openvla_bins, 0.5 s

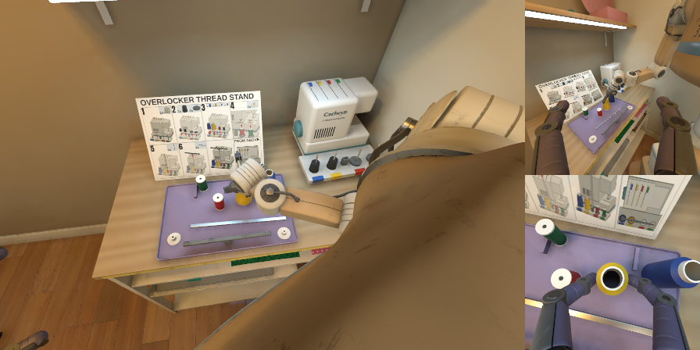R -65 41 780, -14 16 98, 96 -22 18, 39, tips 0 -29 146, 0 27 146. L -321 155 301, 65 -50 57, 75 53 -40, 126, tips 0 75 146, 0 -74 147. Base. Head -48 52. Camera 725, 0 -62 -79

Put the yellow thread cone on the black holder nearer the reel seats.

130 114 118 128 128 128 47 128 132 126 128 123 126 128 128 128 128 128 128 255 128 128 128 128 128 128 128 128 128 128 128
